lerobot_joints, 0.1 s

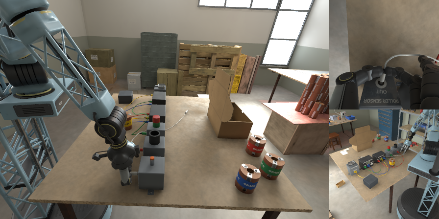R joints 70 45 28 121 -34 19 -101, 474 -365 815, 14 9 -99, 8 99 10, 1, tips 0 -14 157, 30 99 175, 0 10 160, -30 98 175. Torso joints 524. Base. Camera 489 -834 1360, 23 86 -46, 97 -23 4
{"j1.pos": 69.6, "j2.pos": 45.0, "j3.pos": 28.3, "j4.pos": 121.4, "j5.pos": -34.0, "j6.pos": 18.8, "j7.pos": -101.4, "grip.pos": 1, "thumb_x.pos": 0.0, "thumb_y.pos": -14.2, "thumb_z.pos": 157.1, "index_x.pos": 30.3, "index_y.pos": 98.5, "index_z.pos": 175.0, "middle_x.pos": 0.0, "middle_y.pos": 10.3, "middle_z.pos": 160.1, "ring_x.pos": -30.3, "ring_y.pos": 98.5, "ring_z.pos": 175.2, "t1.pos": 523.9, "forward.pos": 0.0, "left.pos": 0.0, "turn_left.pos": 0.0}

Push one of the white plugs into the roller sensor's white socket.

{"j1.pos": 68.8, "j2.pos": 45.6, "j3.pos": 28.6, "j4.pos": 119.7, "j5.pos": -33.8, "j6.pos": 19.5, "j7.pos": -101.3, "grip.pos": 0, "thumb_x.pos": 0.0, "thumb_y.pos": 6.2, "thumb_z.pos": 143.3, "index_x.pos": 30.3, "index_y.pos": 97.3, "index_z.pos": 175.6, "middle_x.pos": 0.0, "middle_y.pos": -20.9, "middle_z.pos": 135.6, "ring_x.pos": -30.3, "ring_y.pos": 98.7, "ring_z.pos": 175.2, "t1.pos": 524.0, "forward.pos": 0.2, "left.pos": 0.0, "turn_left.pos": 0.0}
